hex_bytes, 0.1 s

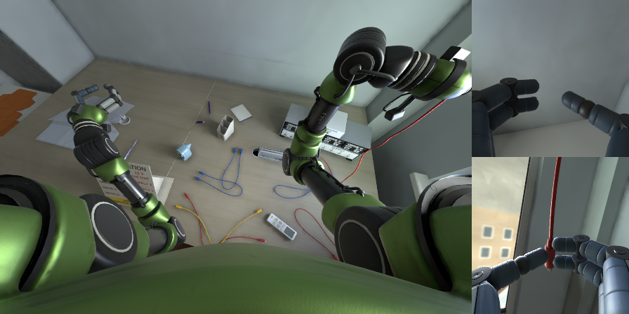R 457 214 271, 95 28 16, -24 28 93, 4, tips 0 -11 128, 12 11 131, -12 10 130. L -432 345 444, 10 -13 99, -99 -11 8, 25, tips 0 21 129, 12 -21 131, -12 -20 131. Base. Head 0 62. Camera 1626, 0 88 47, 100 0 0

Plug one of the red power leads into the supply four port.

800800800800800800FFF800800800800800800800800800800800800800800800CDA800800800800800800800800800800800800800800
